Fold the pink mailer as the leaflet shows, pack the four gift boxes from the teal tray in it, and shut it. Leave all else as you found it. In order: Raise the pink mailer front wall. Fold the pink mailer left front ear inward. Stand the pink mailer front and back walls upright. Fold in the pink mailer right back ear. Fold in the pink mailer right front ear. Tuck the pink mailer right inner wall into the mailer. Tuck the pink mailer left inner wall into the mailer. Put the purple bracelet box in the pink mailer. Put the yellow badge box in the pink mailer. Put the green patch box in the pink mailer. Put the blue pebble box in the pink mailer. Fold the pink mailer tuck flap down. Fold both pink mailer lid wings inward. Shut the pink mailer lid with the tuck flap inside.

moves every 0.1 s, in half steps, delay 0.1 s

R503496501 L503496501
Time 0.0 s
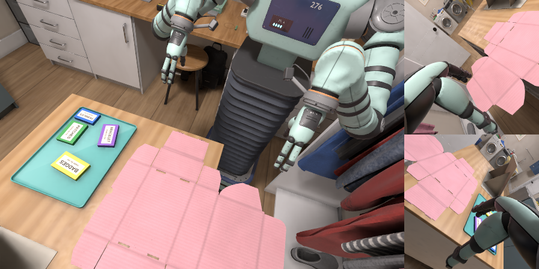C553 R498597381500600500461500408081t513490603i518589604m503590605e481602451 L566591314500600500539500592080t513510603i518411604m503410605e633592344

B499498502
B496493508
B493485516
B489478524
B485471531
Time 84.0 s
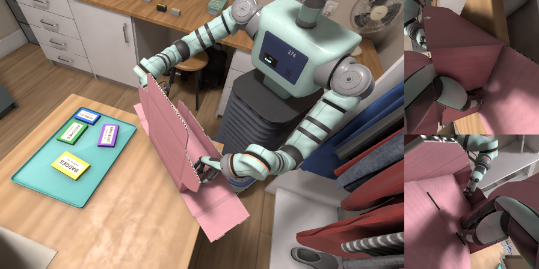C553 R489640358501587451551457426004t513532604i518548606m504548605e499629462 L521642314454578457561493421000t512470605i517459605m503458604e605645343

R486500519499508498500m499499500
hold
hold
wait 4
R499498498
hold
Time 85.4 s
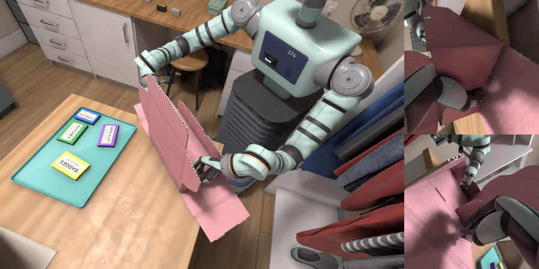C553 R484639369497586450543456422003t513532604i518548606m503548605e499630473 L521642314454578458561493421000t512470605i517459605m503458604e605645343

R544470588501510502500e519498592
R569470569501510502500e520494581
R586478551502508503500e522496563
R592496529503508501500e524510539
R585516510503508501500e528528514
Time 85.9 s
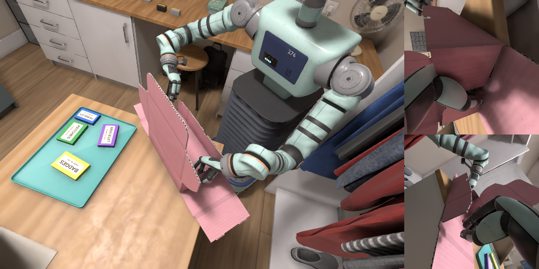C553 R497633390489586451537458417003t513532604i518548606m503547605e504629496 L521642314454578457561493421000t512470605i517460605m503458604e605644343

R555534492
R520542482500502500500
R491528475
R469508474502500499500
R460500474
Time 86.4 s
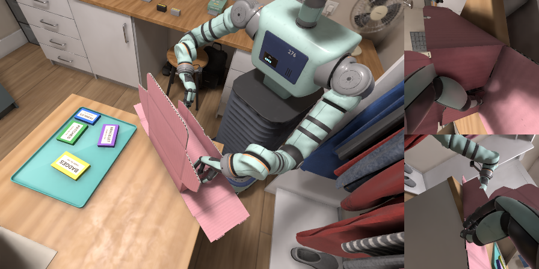C553 R508641388486587452533459415003t513532604i518548606m503547605e510636496 L521642314454578457561493421000t512470605i517460605m503458604e605644343

R461498471503500496500
R465496458504500491500
R471496443508500486500m500501500
R484496435513500482500e472488422
R501496436517500477500
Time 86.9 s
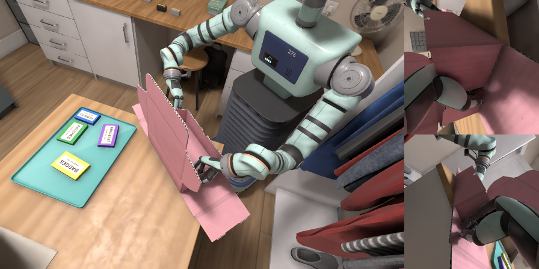C553 R498641377493590456531460414003t513532604i518548606m503547605e502633484 L521642314454578457561493421000t513470605i517460605m503458604e605644343

R515494441518500474500
R526494449518502471500
R533496461516502475500m500501501
R539496471513500482500
R542494481508500486500
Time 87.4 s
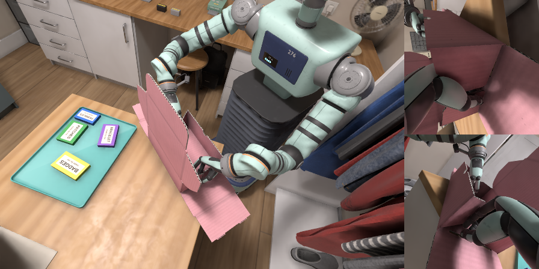C553 R503641363516595472522469408003t513532604i518547605m503548605e497628465 L521642314454578457561493421000t513470605i517460605m503458604e605645343

R538496490504500491500m500499500
R523498496503500496500
R509498500
Ri500501500
hold
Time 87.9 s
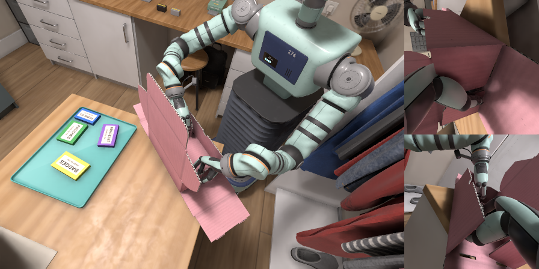C553 R511640360523594476520471406003t513532604i518547605m503548606e497627462 L521642314454578457561493421000t513470605i517459605m503458604e605645343

Rt499499501
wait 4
R497498502498500501500i501501500
R472498511494500510500
R445500524489500518500t501501499
R444500538485500522500
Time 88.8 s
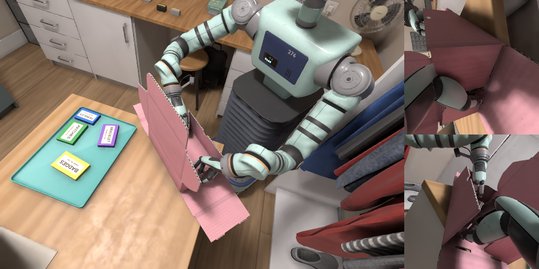C553 R506640362518595473521469407005t512530605i518548605m503548606e497627463 L521642314453578457561493421000t513470605i517459605m503458604e605645343

R459500550486500524500i499500500e512516558
R480500555487500521500i499499500
R493500550489500518500
R498498529494500510500
hold
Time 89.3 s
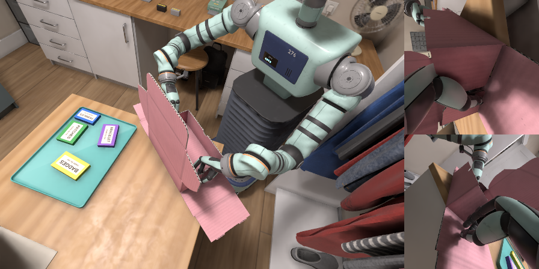C553 R497641375500592461528462412003t513531604i518548605m503547606e500631479 L521642314454578457561493421000t513470605i517459605m503458604e605644343

R502498499
hold
R497496504500502500500t500498500i500502500m500502499 Lt506482493m501503498
R480488530495506498500 Lt506481492i500505498
R464480559488510495500t500497500i500503500m500503500
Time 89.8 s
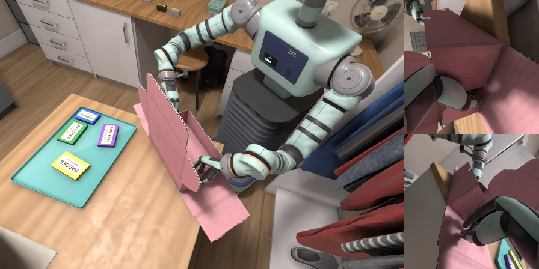C553 R496640376500592460527462412005t513531604i517548605m503548605e500631481 L521642314454578457561493421000t513470605i517459605m503458604e605644343

R456482573485510494500t500492500i500507500m500507500
R453488572485512494500t500497500i500503500m500503500e529508564
R450498571484512493500t500493500i500507500m500507500 L498506501497500504500e508504498
R449506569485512494500t500497500i500503500m500503500 L493502504495500507500e514506497
R449512569487512493500t500492500i500508500m500507500 L492500507492500511500e513508502
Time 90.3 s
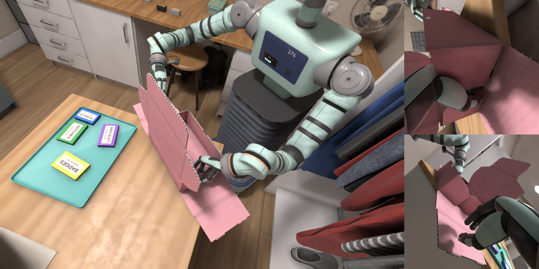C553 R483637396500585447515448416019t513524604i518555605m503555605e507631499 L520642314452577457561493421000t513470604i518459605m504459604e605645342

R448518570487512493500t500497500i500502500m500502500 L491500505492500511500e512508505
R448524568485512494500t500493500i500506500m500507500 L495500503495500507500e508504502
R455526562485512494500t500489500i500510500m500511500
R473516538t500485500i500515500m500515500 L499504498
R492506511499502498500t500488500i500512500m500512500 L499504498499500503500
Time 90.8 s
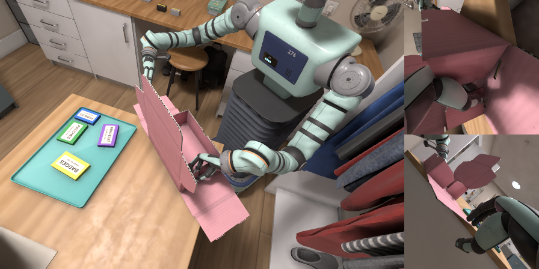C553 R469643413498578437503437422041t513513604i518566605m503567605e517636508 L518641315449572454561494421000t515469604i518458605m504459603e608645342

hold
L501504497
hold
R502504495t500498500i500502500m500501500 Lt502482493i499507497
R503530473495500498500
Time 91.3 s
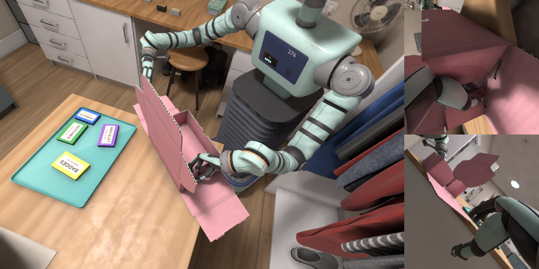C553 R469643414498578437502437422059t513503604i518575605m503576605e518637508 L518641315448572454561494421000t515469604i518458605m504459603e608645342

R509554447489500497500t500498500i500502500m500502500
R528558436489500497500
R542540440492500498500t500498500i500502500m500502500
R532480459494496506500t500497500i500502500m500502500
R517422477498492513500t500498500i500502500
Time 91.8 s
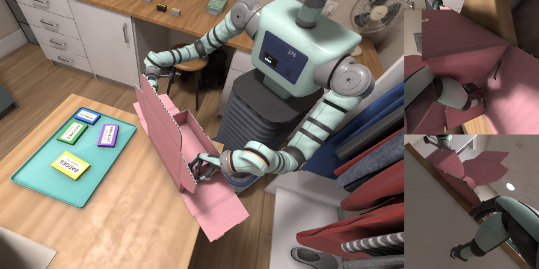C553 R475654400501572431501431428064t512501604i518578606m503578605e523647498 L518641315448572454561494421000t515469604i518458605m504459603e608645342

R513398474502488515500m501502500
R515396462501484518500m501502500
R524406448501480518500
R529420438503476517500m500503500
R533436431507472512500
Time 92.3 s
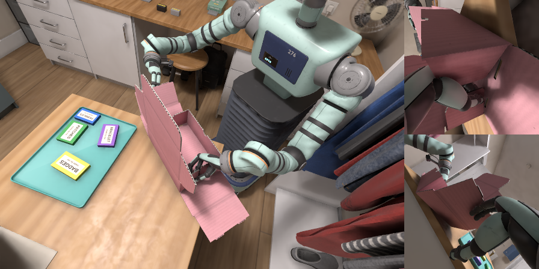C553 R480629389499573431523433429067t512499604i518579606m504579605e510638494 L518641315448572454561494421000t515469604i518458605m504459603e608645342

R533454429511472508500
R533472431509476504500 Lt501481493
R534490438505480504500m500500499
R532500443504484503500m500499500
R528506448505488502500
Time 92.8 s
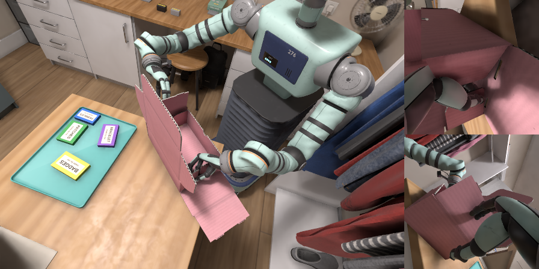C553 R489621371510578438543440432068t512499604i517579606m503581605e498628476 L518641315448572454561494421000t514469605i518458605m504459603e607645342

R526516453504492503500
R527522458501494502500i500503499m500499500
R524524461504496503500i501504499
R521526468506498503500t500503500i501499500m500497500
R519522485514498508500t500505501m500499500
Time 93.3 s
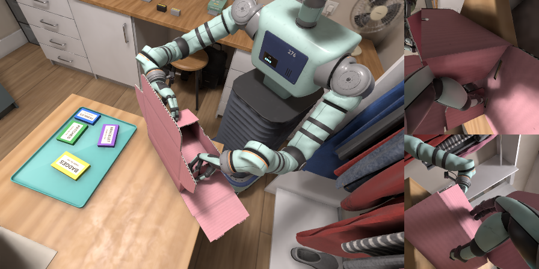C553 R496626359513580441549443434068t512499604i517580605m503580605e498629464 L518641315448572454561494421000t514469605i518458605m504459603e608645342

R515516498521498513500t501512501i500492501m500497500
R508518502524502514500t501514500i500490501m500496500
R503520501524504514500t500505500i500494501m500498500
R500522500523504512500t500503500i501494500m500497500
R500522500520504512500t500503500i501494500m500496500
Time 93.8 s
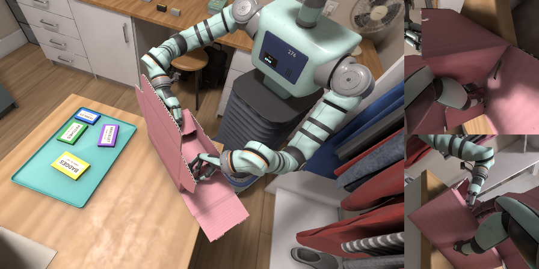C553 R498633359502591458553463424052t513511605i517574606m504576605e495624462 L518641315448572454561494421000t514469605i518458605m504459603e608645342

R500520500518504513500
R498518501518506511500t500504499i500495500m500496500
R497514504519504510500t500504499i500494500m500497500e496490484
R497512504517504509500t500504499i500494499m500496499e497490483
R497508504514504508500t500504500i500494500m500496500
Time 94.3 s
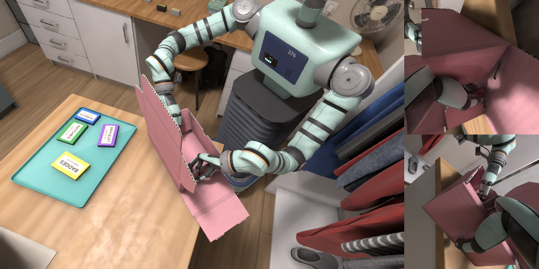C553 R497638360492596475553483417041t513516604i518568606m504570605e493619459 L518641315448572454561494421000t514469605i518458605m504459603e607645342

R497506504511502508500t500505500i500494500m500496500 Lt500481492m500502499
R496506505510502506500t500506499i500493499m500496500
R496502505509502504500t500507499i500492499m500495500
R497500504t501507499i500492499m500495500
R498500501503500501500t501507499i500492499m500495499
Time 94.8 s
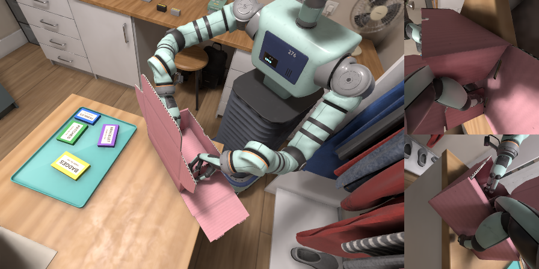C553 R496640361486598484552494415026t513524603i518561605m504563605e492616457 L518641315448573454561494421000t514469604i519458605m504459604e607645342

Rt500507498i499492498m500495499
R497498499501502502500t500508498i499492498m500495499
Rt500508498i499492499m500496500
R497496499t501508498m500497500
R498496501494498497500t501509498i500494499m500497500
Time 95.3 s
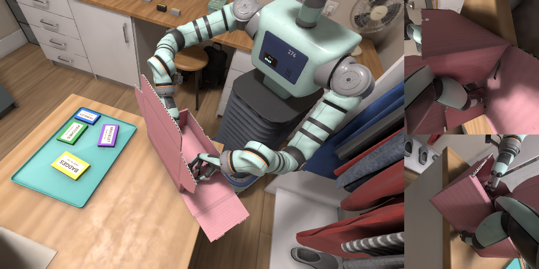C553 R495641361485598486551495414013t513529603i517554604m504556604e492616456 L518641315448572454561494421000t514469604i519458605m504459604e607645342

R497496504484496493500t500509497i500493498m500496499
R498496505480494488500t500510497i500493498
R498494505480494488500t500511496i500492497m500496499
R497494504481496490500t501514494i500491497
R499496503482496489500t501514494i500491497m500496499
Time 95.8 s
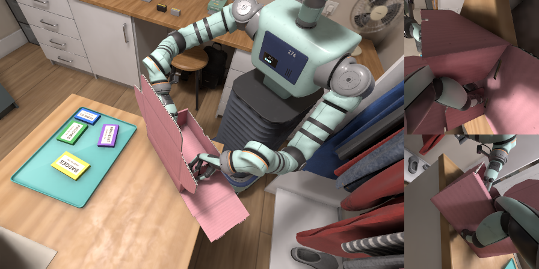C553 R495640361494595471553478418006t514532602i517550604m504552603e493620461 L518641315448572454561494421000t514469604i519458606m504459604e607645342

R499496503489498492500t501517493i499490497m500496499
Rt502519491
Rt502521490
Rt502522490i500491497
R502494503495498498500t503522489i500490496m500497499
Rt503523489
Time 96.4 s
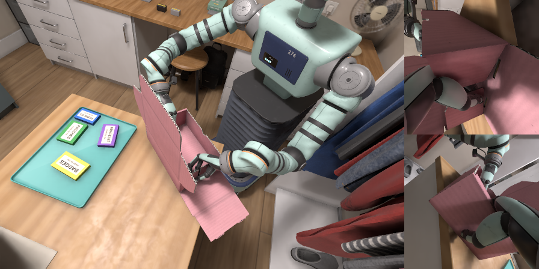C553 R494640361497594466553473419005t513531603i517548604m504550603e495623463 L518641315449573454561494421000t514468604i519458606m504458604e607645342

Rt503524488i500489495m500496498
R501496502496498497500
R501504502499496498500t502519491i500492497m500498499
R502514503500496500500t501516494i499495498m500499500
R502522503503498501500t501513495i499497499m500501500
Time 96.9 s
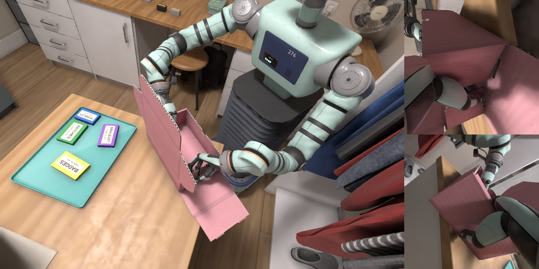C553 R494640362496594467554474420005t513532603i518548604m504550603e495623462 L518641315449573454561494421000t514468604i519458606m504458604e607645342

R501530502504498503500t501510496i500497499
R502528499511500508500t502508498i500495499
R503526498518502513500t502506499i500495499m500499500
R503526496521502513500t502505499i500495499m500499500
R504524495522504515500i500495498
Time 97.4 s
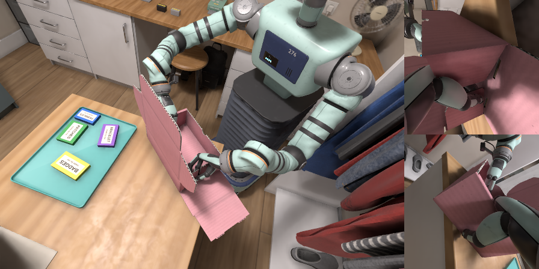C553 R494641362491597477554486417005t512534602i518551605m503552604e493619460 L518641316449573454561494421000t514468604i519458606m504458604e607645342

R503524496516504512500t502504499
Rt502505499i499494498m500497500
Lt500482493i498508497m500502499
hold
hold
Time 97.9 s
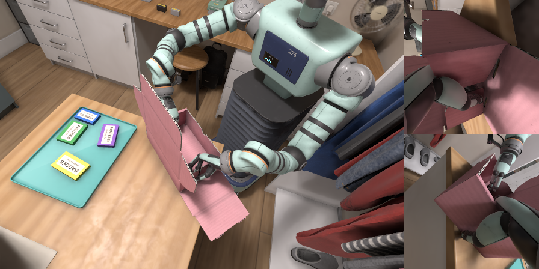C553 R495642362486598485553495415006t512531603i517549604m503550604e492616457 L518641315449573454561494421000t513468604i518457606m503458604e607645342

Lt500483493i499509496
Rt502510496i500494498m500498499 Lt500487495i500507497
Rt504520491i500488495m500495497 Lt500496499i500502500m500501500
Rt505528485i499482492m501492496 Lt501500500i500499500m500499500
Lt500501500i500498501m500498500
Li500497501m500497500
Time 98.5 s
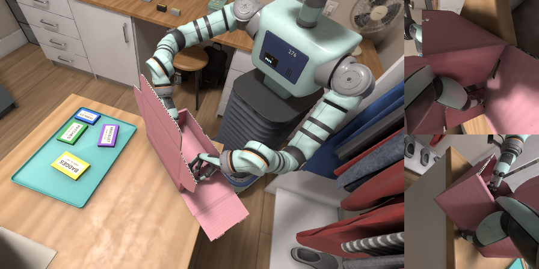C553 R495642362485598485552495415004t512532603i519548603m503550604e492616457 L518641315449573454561494421000t513470605i517458605m503458604e607645342

Rt504528485 Lt500501499i500495501m500497500
Ri495484493 Lt500504499i499492500m500494500
Lt499511499i500486499m500488501
Lt499515499i500485499m500486501
Lt499514499
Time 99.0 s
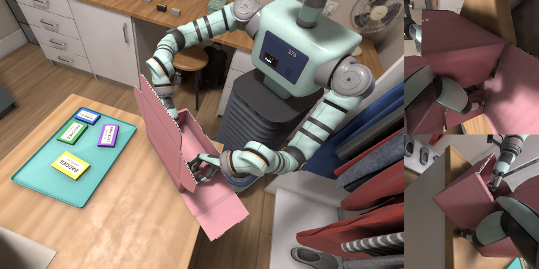C553 R494642361485598485552495415003t514532603i523547603m505549603e492616457 L518641315449573454561494421013t513476604i517451606m503450604e607645342

Lt499510499i501495500
hold
R502518503505498502500 L502500499499500503500t500503500i501499500m500498501
R504516503513500507500 L503494496508504498500t500501501
R504516503520502512500 L505486493517508490500t500499501i500502500m500500501
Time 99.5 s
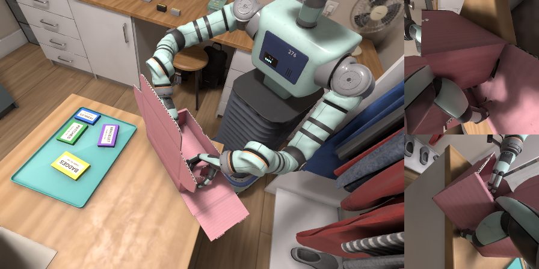C553 R494642361485598486552496415003t514532603i523547603m505549603e492616457 L518641315448573455561494421039t512491603i518440605m503440605e607645342

R504514503524504514500 L507478492521508488500t501491500i500505499m500502499
R504514503525504516500 L507476492523508487500t500494501i500497500m500497500
R502512503518502511500 L506476494524508489500
L503478496524508489500t500498500m500497500
R500514504 L495484507522508495500
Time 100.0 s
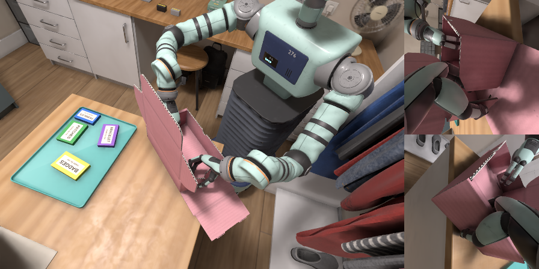C553 R495642361475597501549513414003t514531603i523547603m505549603e491610451 L520637314454585474555505417036t513486605i518438605m503437606e605637333

L484492520522508502500
L479494528524506505500t500499500e477498515
L477496529522504506500e476500518
L472498527513502502500e475496516
L465498527
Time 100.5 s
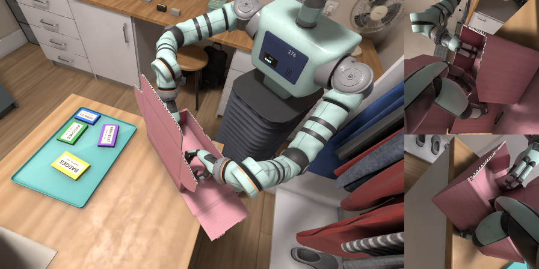C553 R495642361476597501549513414003t514531603i523546603m505549603e491610451 L516634319453588496549523416037t513486604i518437605m503437605e600634333

L458498519
L458500512t500498500
L475498505
L492498502t500498500
L500498500501500502500t500498500
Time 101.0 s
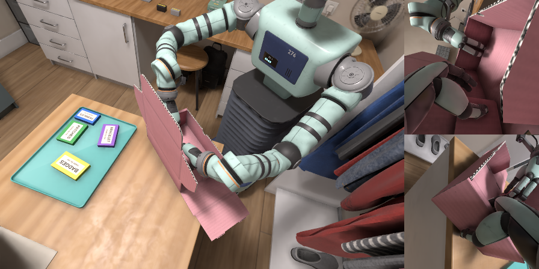C553 R495642361476597501549513414003t514531603i523546603m505549603e491610451 L506635324453588498549524416036t513485605i518437605m503437605e593631336

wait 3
Lt499499500
L501498502
hold
L502492499t499501500i500499500m500499500
L512460493509494500500
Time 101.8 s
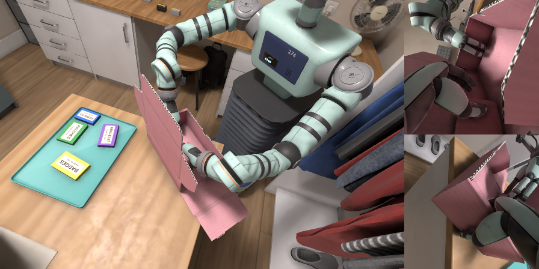C553 R495642361476597501549513414003t514531603i523546603m505549603e491610451 L506634324453588498549525416035t513484605i518437605m503437605e593631336

L522430486516488500500t499502500i500498500m500498500
L535424476519488501500t499502500
L549432468521488500500t499503500i500498500m500498500e522486469
L560448460522488499500t500502500e531494469
L566464454521488500500t500502500i500498500m500498500e542500469
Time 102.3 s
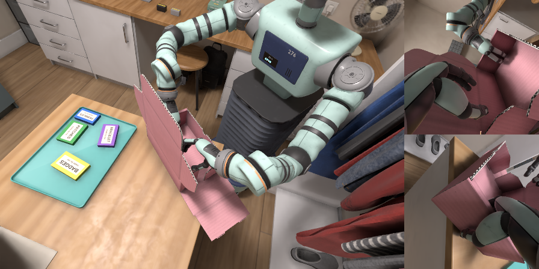C553 R495642361476597501549513414003t514531603i523546603m505549603e491610451 L515617318452587507557537427040t512487605i518434605m503434605e597627329

L572482448521486500500e551506472
L573492446521488500500t501502500i500498500m500498500e553506475
L564494439516490500500i500498500m500498500e544498476
L557494429513492502500t500502500i500498500m500498500e536488475
L553500427511492503500t500503500i500498500m500498500e533486477
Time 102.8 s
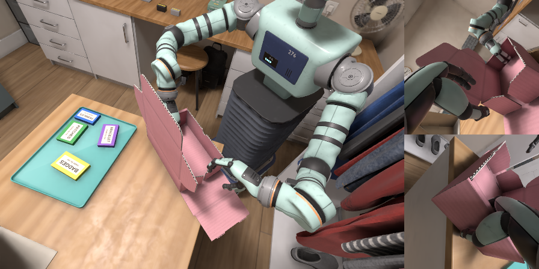C553 R495642361476597501549513414003t514531603i523546603m505548603e491610451 L534613303450585517565549442045t513489605i518432605m503431605e610628322

L554508429510492501500i500498500m500498500e530486481
L553520431510492501500t500503500i500498500m500498500e528490484
L551532435508492502500i500498500m500498500e524494489
L547544441508492502500t500503500i500497500m500498500
L543556446510492501500m500497500
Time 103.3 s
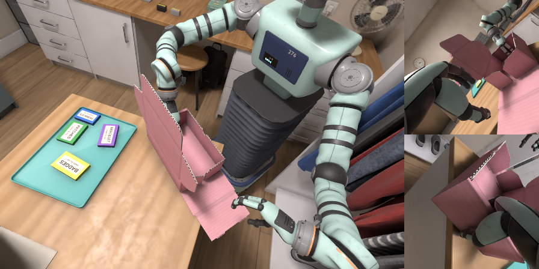C553 R495642361476597501549513414003t514531603i523546603m505548603e491610451 L549619283446582521567557452051t513493605i518429605m503429605e620626317

L538566453510492501500t500503500i500497500
L534572463507492501500t500503500i500497500m500497500
L529576470507492501500
L523574476507492501500
L514546488504494500500
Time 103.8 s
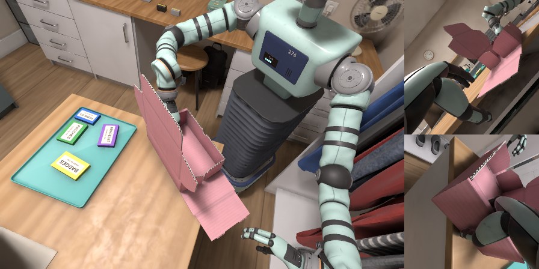C553 R495642361476597501549513414003t514531603i523546603m505548603e491610451 L558639272443578525569563463059t513496605i518425605m503425605e624627316

L503514498
Ri493486494
hold
L497502504500500500500t500501500i499499500m500499500
R497512502506502506500i501483493m500493497 L479530516504500503500
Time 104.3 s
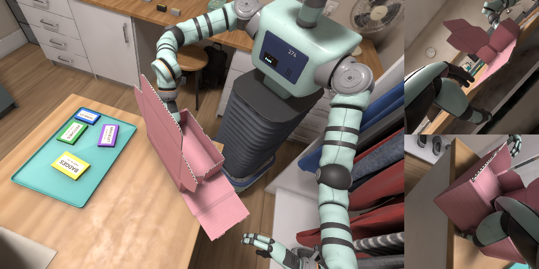C553 R495642362476597502549514414003t511532603i515547603m504549603e491610451 L559643271442578525569563465059t513497605i518425605m503425605e624627317

L461556533508498507500t500502500i500498500m500498500
R497512502 L460558555508498509500
L468540566505500509500t500503500i500497500m500497500
L481480547498504508500
L481422531490508506500i502490499m501496500e491506508
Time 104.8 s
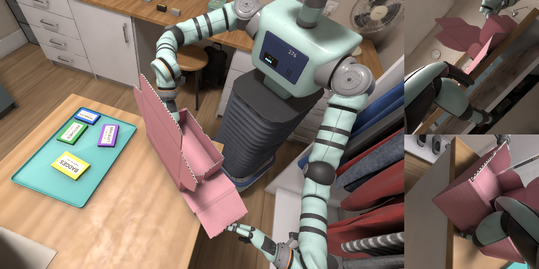C553 R494642362476597501549513414003t513531603i518547603m505548603e491610452 L551654282437572529565570469061t512500605i515428606m502424605e622637325

L479398528485514506500i503491499m501496500e484488493
L471396534483518507500i503492499e481480486
L461406545482522505500i503494499m502499500e472476483
L454420553481526504500i502499499e464472486
L450434558484528500500i500502500e458466487
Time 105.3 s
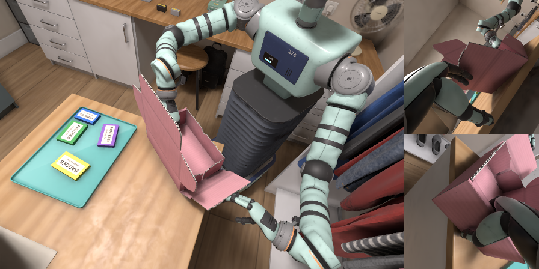C553 R495642362476597501549513414003t513532603i518547603m505549603e491610451 L543629292437573528555567450070t512501605i519417605m504419605e618635324

L451452560488528495500i499503501e455464489
L455474559493526495500
L458490556495520496500i499502500
L461500549496516497500m499500500
L466508546496512497500m499501500
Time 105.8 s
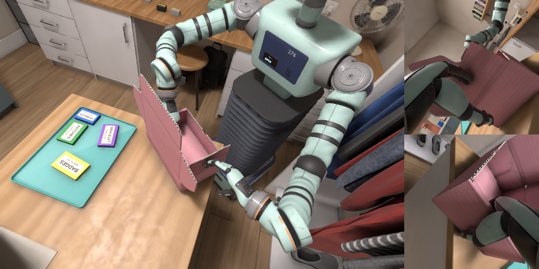C553 R495642362476597501549513414003t513532603i518547603m505549603e491610451 L530621308447578534544559433067t512501605i518422606m504419605e608628323

L470516544496508497500
L472522541497506499500i501497500
L476526534499504498500i501496500
L482526529495504496500t500498500i501501500m500503500
L496522521486504492500t500497500i500504500m500502500e491506512
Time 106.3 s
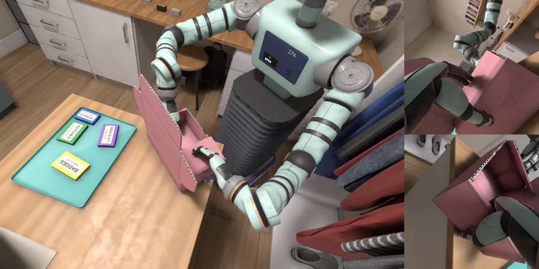C553 R495642362476597501549513414003t513532603i518547603m505549603e491610451 L522626319451580536540557428068t512501605i518419605m504420605e602630328

L506516515481502486500t501488501i500511501m500504500
L507516508477498483500t501489501i500509501
L504520503478496485500t502493500i500505500
L500524500481496486500
L499524498482496487500t503496500i500503500m500501500
